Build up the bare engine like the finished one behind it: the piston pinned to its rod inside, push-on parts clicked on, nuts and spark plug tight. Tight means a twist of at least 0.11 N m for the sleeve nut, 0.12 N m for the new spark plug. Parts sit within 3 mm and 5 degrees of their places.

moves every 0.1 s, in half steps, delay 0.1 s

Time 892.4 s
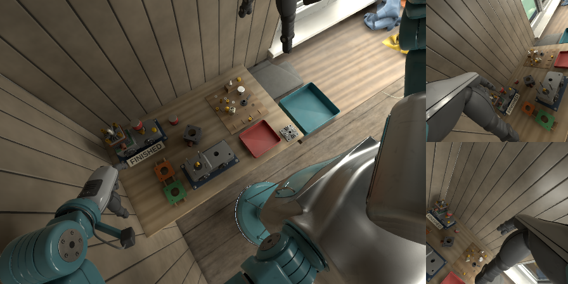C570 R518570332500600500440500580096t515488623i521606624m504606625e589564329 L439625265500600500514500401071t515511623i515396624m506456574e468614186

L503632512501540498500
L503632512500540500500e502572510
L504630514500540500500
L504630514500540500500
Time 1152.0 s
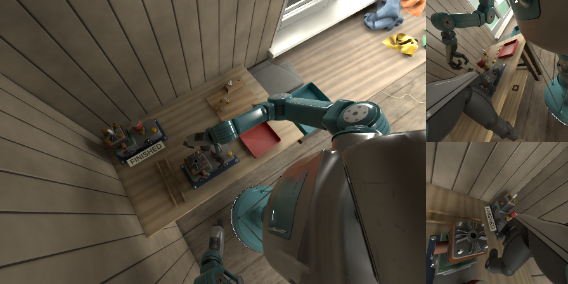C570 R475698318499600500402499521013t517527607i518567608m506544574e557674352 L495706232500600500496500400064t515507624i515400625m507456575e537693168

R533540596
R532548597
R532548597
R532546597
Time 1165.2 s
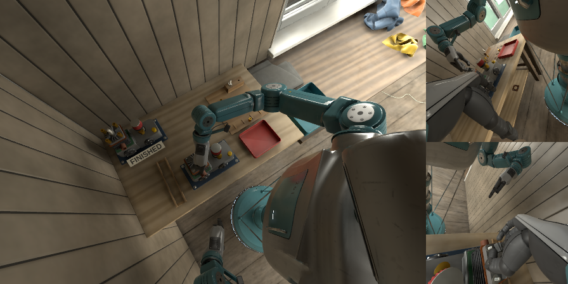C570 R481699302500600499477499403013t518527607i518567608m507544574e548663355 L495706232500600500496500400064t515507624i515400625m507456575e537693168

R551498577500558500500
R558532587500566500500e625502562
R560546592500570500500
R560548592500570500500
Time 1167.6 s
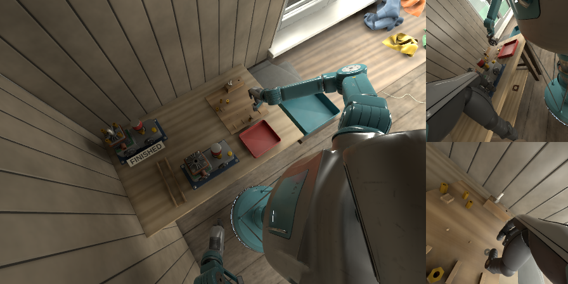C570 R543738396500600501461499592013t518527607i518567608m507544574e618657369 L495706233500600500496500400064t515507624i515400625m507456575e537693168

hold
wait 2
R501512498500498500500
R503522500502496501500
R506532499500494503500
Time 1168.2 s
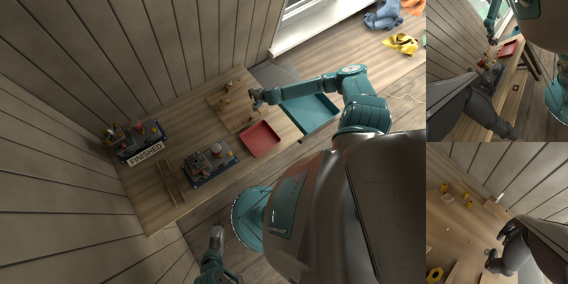C570 R543739396500600501461499592013t518527607i518567608m507544574e618658369 L495706233500600500496500400064t515507624i515400625m507456575e537693168

R507536501499494502500
R504532501500496500500
R502522501
R502516501
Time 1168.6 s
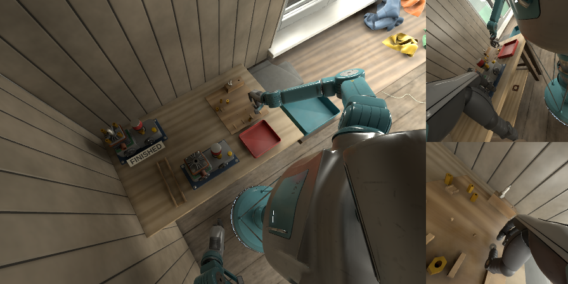C570 R544745396499600501457499590013t518527607i518567608m507544574e619661366 L495706233500600500496500400064t515507624i515400625m507456575e537693168

R500510500
R500504500
hold
hold
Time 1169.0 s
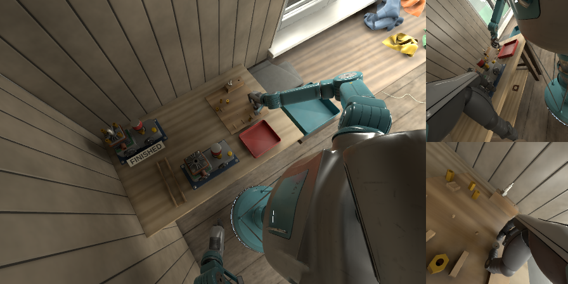C570 R544748396499600501457499590013t518527607i518567608m507544574e618663365 L495706232500600500496500400064t515507624i515400625m507456575e537693168

Rt500506500i501494500
hold
Ri500494500
Rt499502499i500494499
Ri500494500
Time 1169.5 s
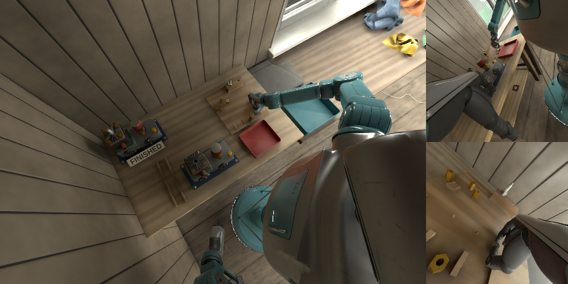C570 R544748396500600501457499590005t519532607i518561608m507544574e618663365 L495706232500600500496500400064t515507624i515400625m507456575e537693168

Rt499501500i501495500
Rt499499499i500499499
Rt500501498i500499498m500500497
Ri500500499
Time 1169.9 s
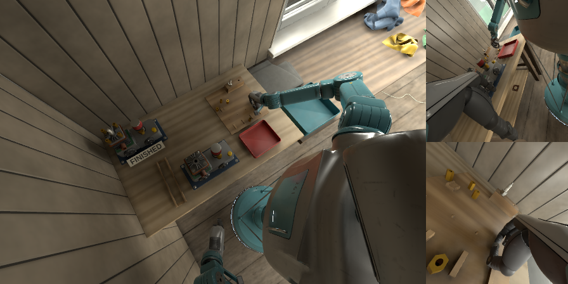C570 R544748396500600501457499590003t518532607i519557608m507544574e618663365 L495706233500600500496500400064t515507624i515400625m507456575e537693168

Rt500503499i500497499m500500497
Rm500500497
hold
R498500499i500499500
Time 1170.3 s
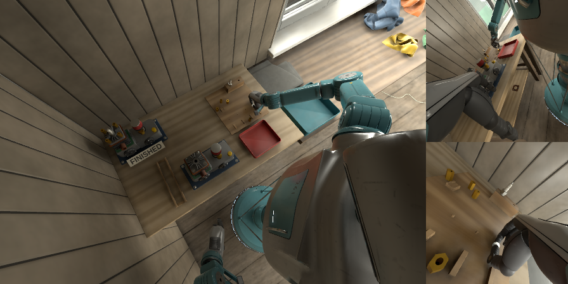C570 R544748396500600501457499590000t518534605i519555607m507544569e618663365 L495706233500600500496500400064t515507624i515400625m507456575e537693168

R496500499t500501501i500499501m499500505
R493500497t499504501i500497501
R489500494
R489500491t500504500m500500502
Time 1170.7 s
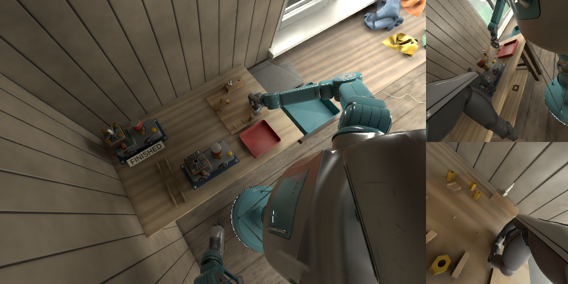C570 R543748396499600501457499590000t517537606i519553608m506543573e618664365 L495706233500600500496500400064t515507624i515400625m507456575e537693168

Rt500501500
Rt501501499i501498499m500500499
Rt501501499i501497498m500500497
Rt500501499i500498499m500500498
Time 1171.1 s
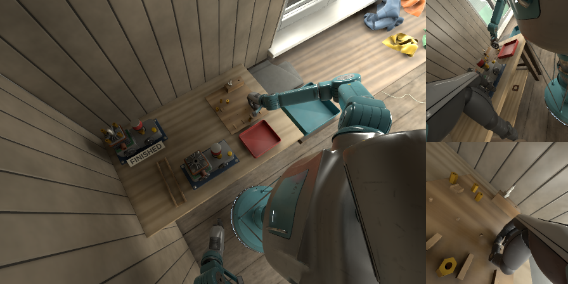C570 R542748395499600501457499590000t518538606i519552608m506543573e617665365 L495706233500600500496500400064t515507624i515400625m507456575e537693168

R499500502t499500500i499500500m500500501
R498500503i499502501
R498500503t500498500i500503500m500500502
R498500503t500497500i499503500
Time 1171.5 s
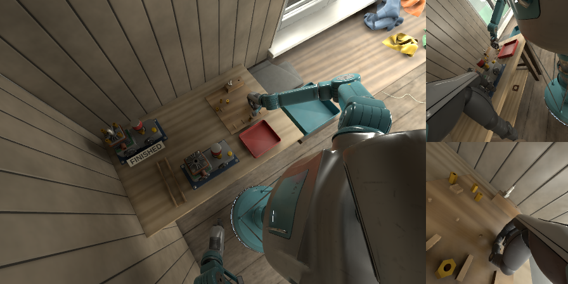C570 R542748395499600501457499590000t517538606i519553608m506543573e617665365 L495706233500600500496500400064t515507624i515400625m507456575e537693168

R498500503t500496500i499503500
R498500503t500493500i499508500
R498498503t500489502i499512500
R499498504t500492502
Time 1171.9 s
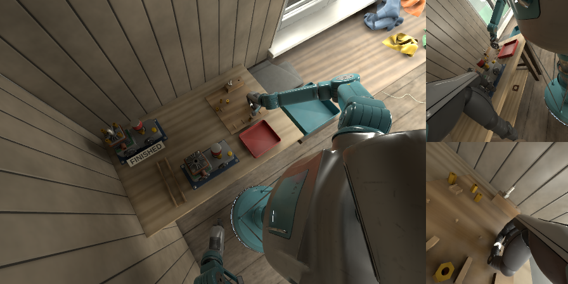C570 R541748396499600501457499590004t517532606i518559608m506543574e617665365 L495706233500600500496500400064t515507624i515400625m507456575e537693168

R499500504t500496500i499506500
hold
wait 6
R503502500
hold
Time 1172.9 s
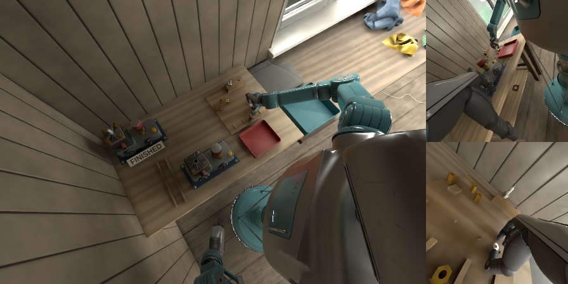C570 R541748396499600501457499590014t517526606i517567608m506543574e616665365 L495706233500600500496500400064t515507624i515400625m507456575e537693168

R502500501
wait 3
R500502500
hold
R500504500
R500506500
hold
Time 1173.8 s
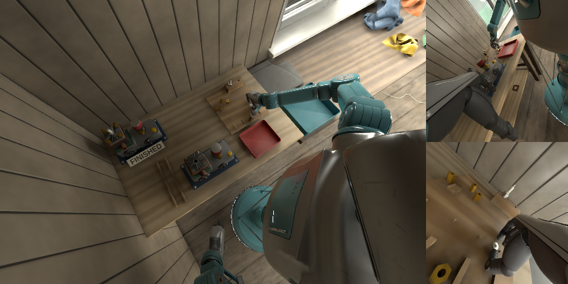C570 R542748397499600501457499590014t517526606i517567607m506543574e616665365 L495706232500600500496500400064t515507624i515400625m507456575e537693168

Ri500501500
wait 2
Rt501505501i501496501
R500504500
Ri500496500
R500504500i500495500
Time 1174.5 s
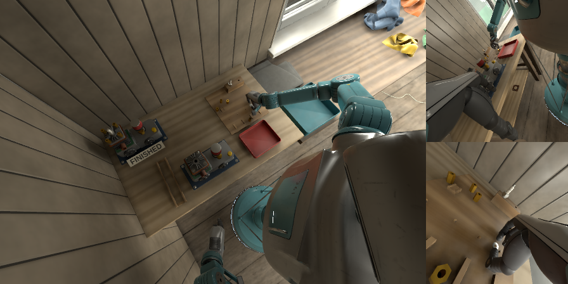C570 R541748397499600501457499590009t517529607i518564608m506543574e616665365 L495706232500600500496500400064t515507624i515400625m507456575e537693168

Rt500502500i500495500
R500502500t500502500
Rt500503500i500495500
Rt500503500i500495500
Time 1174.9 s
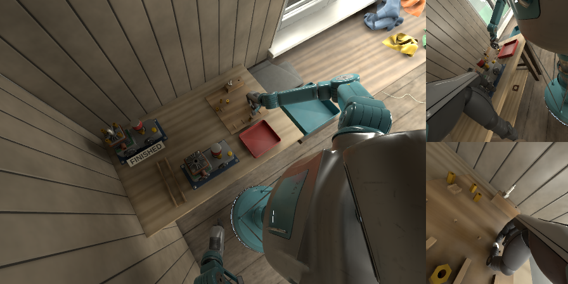C570 R541748397499600501457499590004t517532606i518559608m506543574e616665365 L495706233500600500496500400064t515507624i515400625m507456575e537693168

R501504498i500498500
Rt500501499i500498499
Rt501502498i501497498m500500497
hold
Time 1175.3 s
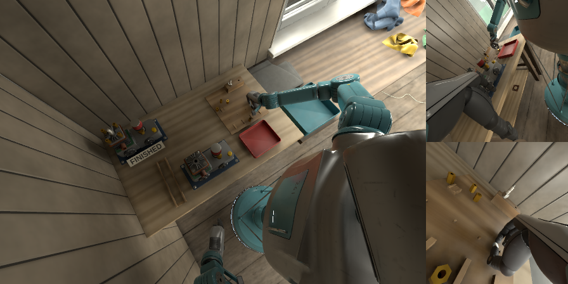C570 R541748397499600501457498590003t517533607i518558608m506543574e616665365 L495706232500600500496500400064t515507624i515400625m507456575e537693168

Rt501504498i501496498m500500497
Rt500503498m500500497
hold
Rm500500497
hold
R500502500m500500497
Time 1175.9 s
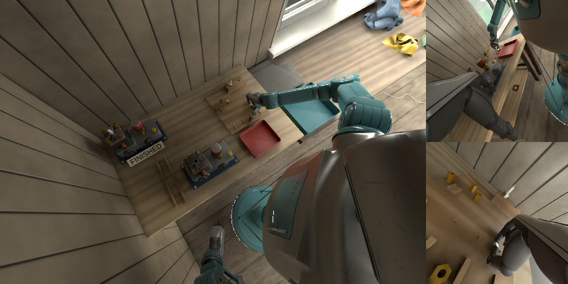C570 R541748397499600501457498590003t518533606i519559608m506543568e616665365 L495706232500600500496500400064t515507624i515400625m507456575e537693168

R500498500
R500492500
R500480500m500501498
R500474500
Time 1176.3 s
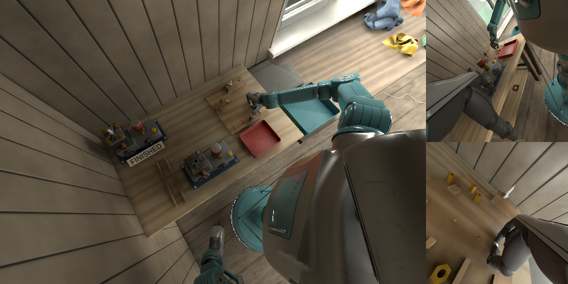C570 R542747397499600501457499590003t518533606i519559608m506543566e617665365 L495706233500600500496500400064t515507624i515400625m507456575e537693168

R498478499
R500488500
R500494500
hold
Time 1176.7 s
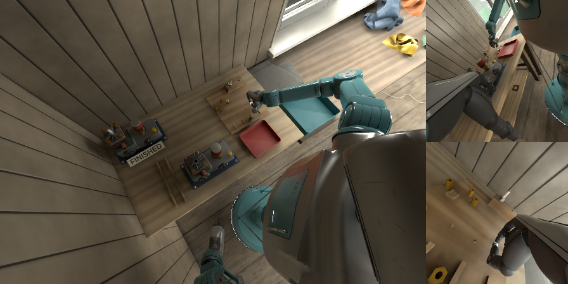C570 R541743397499600501457499590003t518533606i519559608m506544564e617662367 L495706233500600500496500400064t515507624i515400625m507456575e537693168

hold
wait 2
R490494487500496500500
R477484474500492500500
R459470452500486500500
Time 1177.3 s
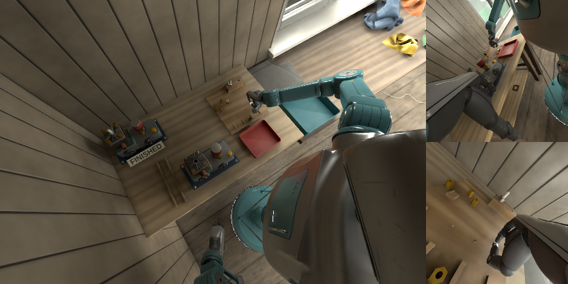C570 R541743396499600501456499590003t518533606i519559608m506544564e617662367 L495706233500600500496500400064t515507624i515400625m507456575e537693168

R444460435500482500500
R435454425500478500500
R430452424500478500500
R432452422498478499500e457522499
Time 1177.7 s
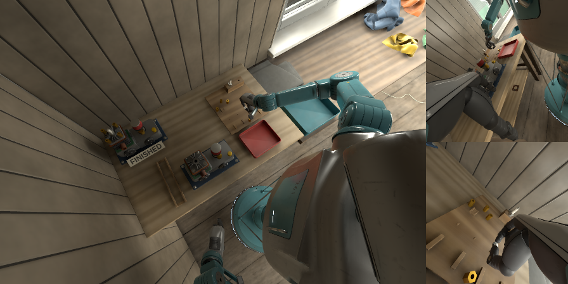C570 R532736385499600501447498585003t518533606i519559608m506544564e614664367 L495706233500600500496500400064t515507624i515400625m507456575e537693168

R432450422498478499500
R433450423500476500500
R433452423500476500500
R433452423500478500500
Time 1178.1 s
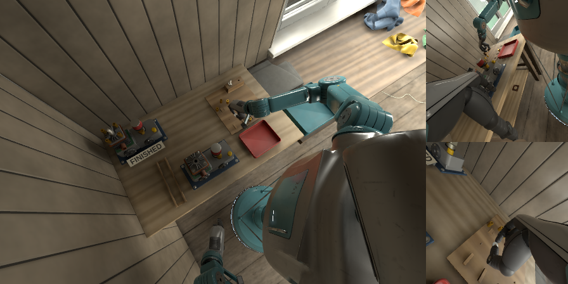C570 R516725367500600501432499574003t518533606i519559608m506544564e604669365 L495706233500600500496500400064t515507624i515400625m507456575e537693168

R432452422499478502500
R432452422499478502500
R432452422500478500500
R430452424500478500500e414510480
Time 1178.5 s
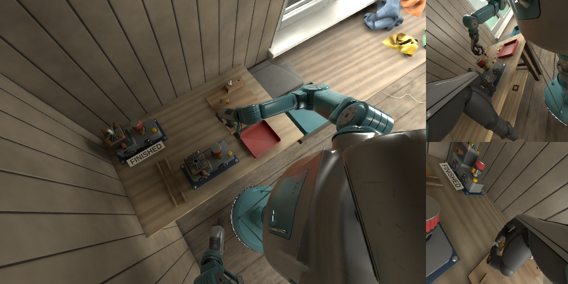C570 R502715351499600501421499562003t518533606i519559608m506544564e590676362 L495706233500600500496500400064t515507624i515400625m507456575e537693168

R432452425500478500500
R433452423498476499500
R433452421497476500500
R432450422499478502500
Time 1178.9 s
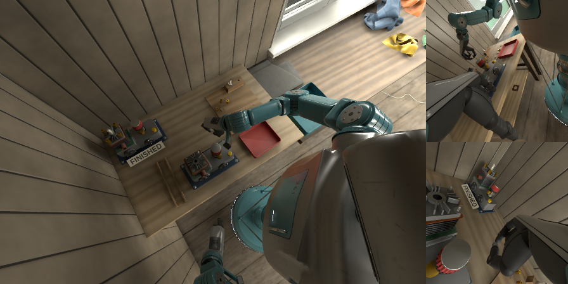C570 R487704335500600501412499548003t518533606i519559608m506544564e571677356 L495706233500600500496500400064t515507624i515400625m507456575e537693168

R433452423500478500500
R432452425500478500500
R432456425499478502500
R438480430499480502500
